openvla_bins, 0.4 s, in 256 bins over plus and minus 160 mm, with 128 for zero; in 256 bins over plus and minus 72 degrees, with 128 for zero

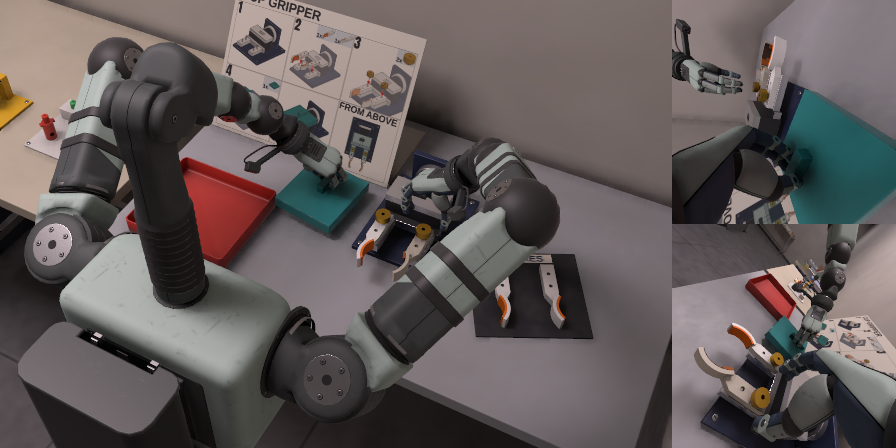R 157 -14 1446, 1 69 73, -78 -45 43, 60, tips 13 3 104, 20 76 105, 5 76 105, -9 34 56. L -13 -86 1597, 20 35 92, -87 -36 32, 11, tips 11 -25 105, 21 -48 105, 5 -49 105, -9 -37 46. Base. Camera 1173, -1 -68 -73

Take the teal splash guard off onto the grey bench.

128 128 128 128 128 128 190 128 128 128 128 128 128 128 128 128 128 128 128 128 140 141 128 128 128 0 129 128 127 128 128 128 128 127 128 128 128 128 128 128 128
